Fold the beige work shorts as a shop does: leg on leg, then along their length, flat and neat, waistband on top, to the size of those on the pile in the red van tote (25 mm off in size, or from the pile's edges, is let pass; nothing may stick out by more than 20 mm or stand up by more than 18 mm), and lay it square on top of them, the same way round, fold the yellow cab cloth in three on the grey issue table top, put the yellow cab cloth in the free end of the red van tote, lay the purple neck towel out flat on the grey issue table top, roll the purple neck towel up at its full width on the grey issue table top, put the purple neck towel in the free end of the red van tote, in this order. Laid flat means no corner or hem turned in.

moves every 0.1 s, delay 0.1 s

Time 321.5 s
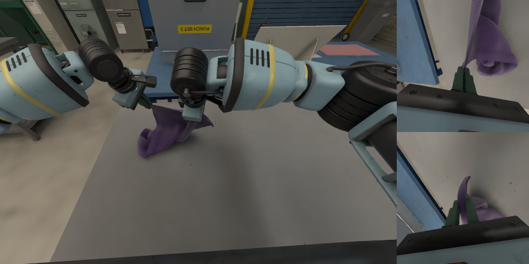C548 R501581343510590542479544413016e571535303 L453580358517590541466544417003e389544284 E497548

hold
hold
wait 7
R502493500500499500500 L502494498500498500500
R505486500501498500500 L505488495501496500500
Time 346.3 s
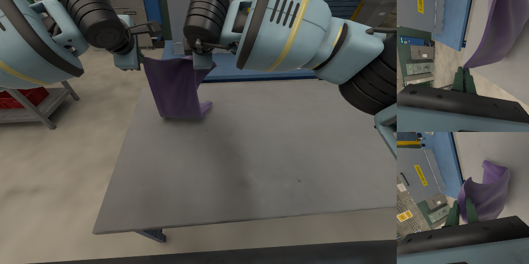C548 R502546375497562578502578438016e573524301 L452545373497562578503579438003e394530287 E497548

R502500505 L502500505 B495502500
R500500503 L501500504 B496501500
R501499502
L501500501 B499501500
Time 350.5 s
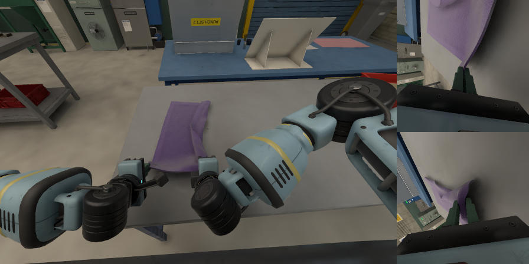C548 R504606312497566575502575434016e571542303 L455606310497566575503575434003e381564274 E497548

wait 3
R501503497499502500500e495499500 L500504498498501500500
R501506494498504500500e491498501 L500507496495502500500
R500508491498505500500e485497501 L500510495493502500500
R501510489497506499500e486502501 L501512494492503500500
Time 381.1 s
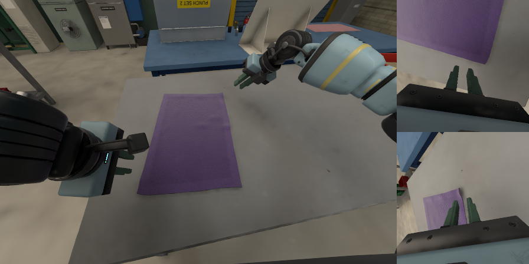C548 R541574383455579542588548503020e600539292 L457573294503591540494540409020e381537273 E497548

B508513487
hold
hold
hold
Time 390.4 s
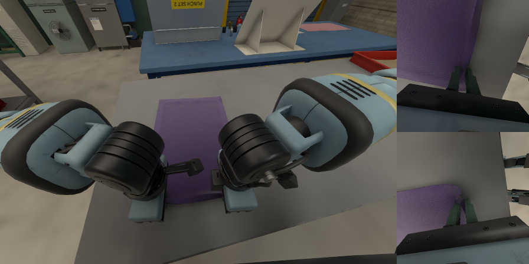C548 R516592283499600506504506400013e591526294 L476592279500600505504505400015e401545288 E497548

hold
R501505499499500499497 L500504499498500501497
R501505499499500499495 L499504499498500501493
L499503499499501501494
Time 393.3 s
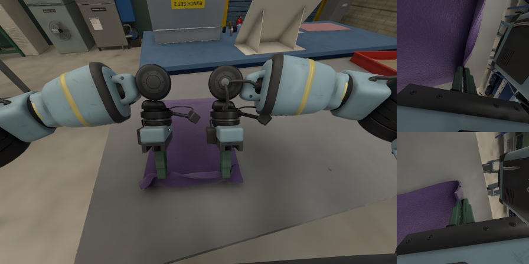C548 R516583291502580440503440420005e587536296 L476583291502580440503440420005e406544290 E497548

R500508507489500499500 L499509509489500500500e510506503
R500509506490500499500 L499509507491500500500e510505503
R500508504492500499500 L499509506493500500500e509503503
R500507503494500499500 L499508505494500500500e507501502
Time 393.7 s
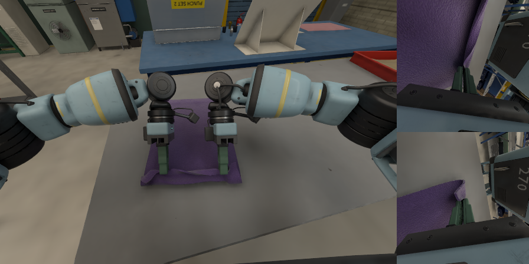C548 R516587294502569428502428431005e583541298 L476587295503569428503428431004e410546292 E497548

R500504502
R501502501499500500500
L500500500500500500500
hold
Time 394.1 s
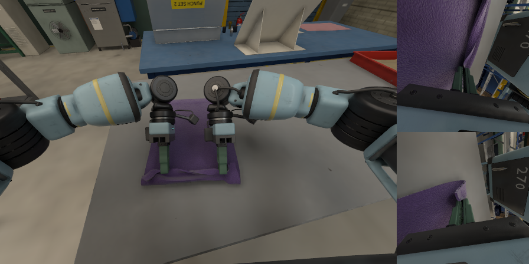C548 R516589295502566425502425434005e581544298 L476588296503566425503425434004e412546292 E497548

R500499499500499500517 L499500499500500500518
R500497497 L499497497
R500495495 L500495495
R501497496 L501496496
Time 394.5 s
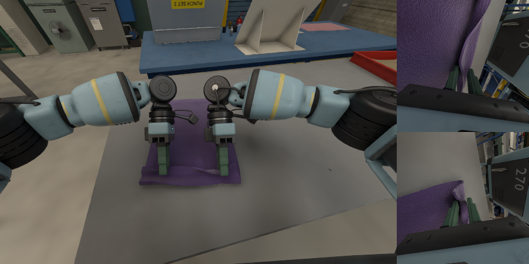C548 R516588294503566425503425434022e581544298 L475587295503566425503425434022e412546292 E497548

R500498500 L500498500
R499498510 L500499509
R498497519 L499498517
R499494525502501500500e487485503 L499494523502500500500e512487505
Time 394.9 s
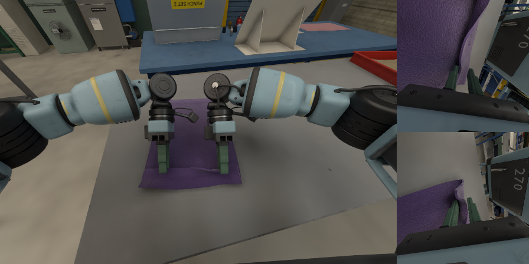C548 R516586296503566425503425434022e581543298 L475586297503566425503425434022e412545292 E497548

R499490527506500500500e488477502 L499489525506500501500e510477504
R499483525511500500500e493475501 L499482521511500501500e505473502
R498479520513500501500 L499479517514500501500e500475500
R499485512510500501500 L499485510510500500500
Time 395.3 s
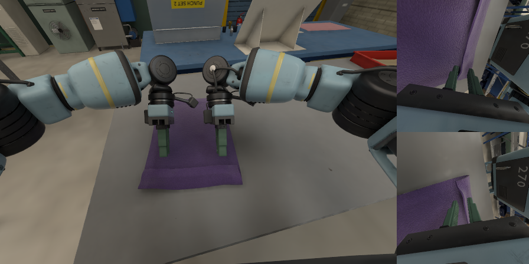C548 R515581307503574433503433426022e576535299 L475580306502574433503433426022e416537293 E497548

R500495504
hold
R500500501
hold
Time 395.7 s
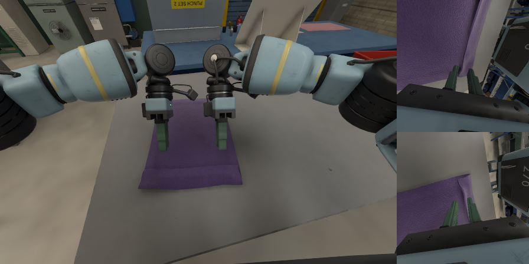C548 R515578309502578437503437422022e577531299 L475578308503578437503437422022e415534293 E497548

hold
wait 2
L501501500
hold
hold
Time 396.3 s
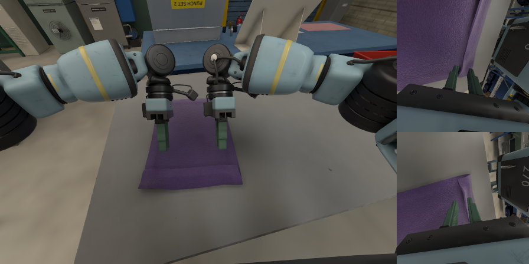C548 R515578309502578437503437422022e577531299 L475578308503578437503437422022e415534293 E497548

hold
R500500496504500500540 L500500496504501500540
R500500492508500500540 L500499492508501501540
R500499488511500501540 L500499489511500501540
R500500487513500501536 L500500488513500500538
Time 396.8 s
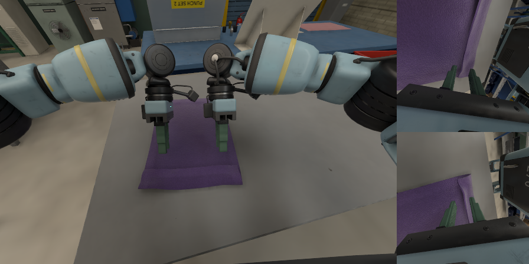C548 R515578307503581442503442419039e579530298 L475578306502581442503442419036e413533292 E497548

R499501487516500501500 L500501487516500500500
R499501486517500501500 L501501486517500500500e482485491
R500501486518500502500 L501501486518500501500
R501502486518500502500 L501501486518500501500
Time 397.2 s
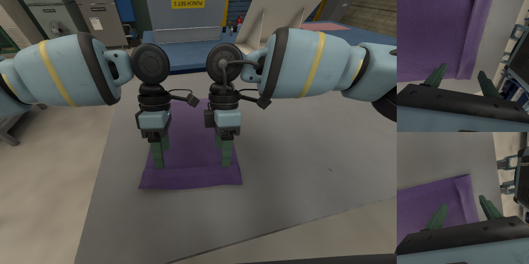C548 R515579302502592462503462408075e586525296 L475579300502592462503462408074e406528289 E497548

R501505486517500501500 L501505485517500501500
R501508486516500501500 L500509485516500501500
R500511488515500501500 L500511488515500500500
R500512492514500501500e503492497 L500512492513500500500
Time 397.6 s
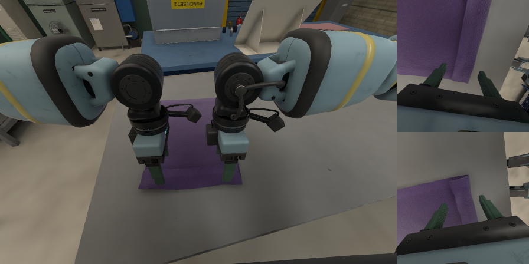C548 R515581296500599487504487401075e591520293 L476581294500599487504487401074e401524287 E497548

R500513496 L500513495508500500500e498499499
R501513499502500500500 L500514498e501499500
R500513501 L500512500e501502501
R500513500 L500513500e500507502
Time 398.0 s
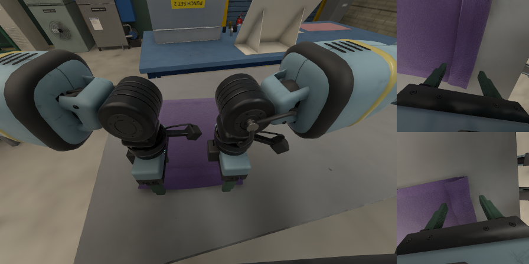C548 R515585293500600500504500400075e591518292 L476586292500600500504500400074e400522286 E497548

R500510500 L500510500e501507502
R500510499 L500510499
L500505500
hold
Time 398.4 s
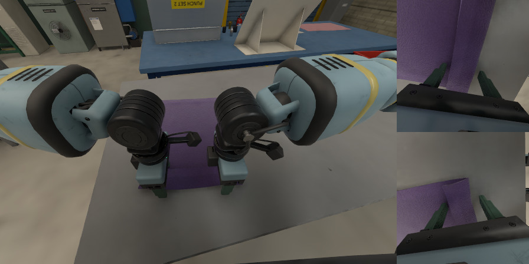C548 R515591294500600500503500400075e591521293 L476591292500600500504500400074e400525287 E497548

R500500500
hold
R500500500500500500497 L500500500500500500497
L500500499
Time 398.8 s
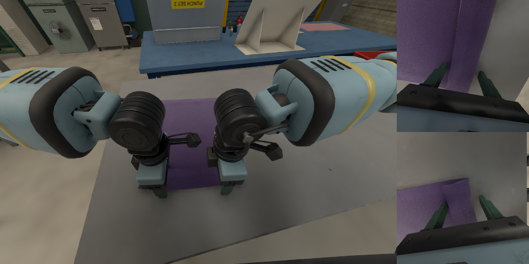C548 R515591294500600500503500400075e591521293 L476591292500600500504500400074e400526287 E497548

R500500499500500500497 L500500498500500500497
R500501498500500500497 L500500498
R500500497 L500500498500500500497
R501500497500500500497 L500500498
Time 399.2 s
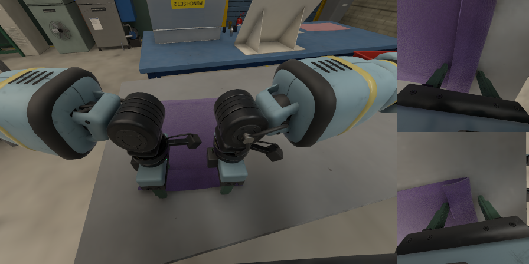C548 R515591293500600500503500400069e591521293 L476591291500600500504500400066e400526287 E497548

R501500497 L500500497500500500497
R500500498500500500497 L500500497
R500500498 L500500497500500500497
R500500497500500500497 L500500498
